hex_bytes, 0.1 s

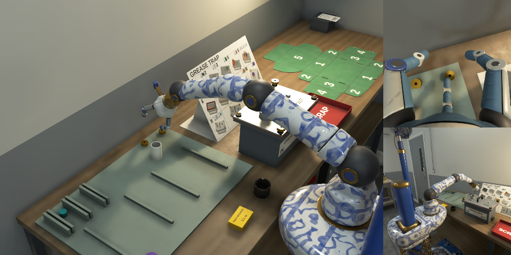R -146 973 1423, -39 77 51, 92 33 22, 80, tips 0 -48 147, 41 24 146, -41 24 147. Base. Camera 1057, 0 59 81, 100 1 0

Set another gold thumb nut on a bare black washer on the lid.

81080C815800800800707800800800800800800800800800800800800
